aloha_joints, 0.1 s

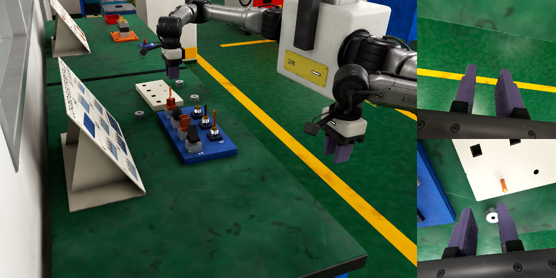R joints 91 70 -90 122 91 -91 60, 422 -339 124, 0 0 -100, -14 -99 0, 28. L joints 98 89 -91 136 96 -95 39, 321 390 150, 0 0 -100, -14 -99 0, 27. Torso joints 270. Base. Camera 951 906 630, -42 -76 -51, -88 48 0
[1.712, 1.547, -1.587, 2.370, 1.669, -1.655, 0.688, 0.28, 1.590, 1.226, -1.565, 2.129, 1.592, -1.584, 1.046, 0.30, 0.270, 0.000, 0.000, 0.000]

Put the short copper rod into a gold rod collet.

[1.713, 1.546, -1.587, 2.368, 1.669, -1.657, 0.688, 0.28, 1.545, 1.279, -1.581, 2.102, 1.547, -1.543, 0.966, 0.30, 0.270, 0.000, 0.000, 0.000]
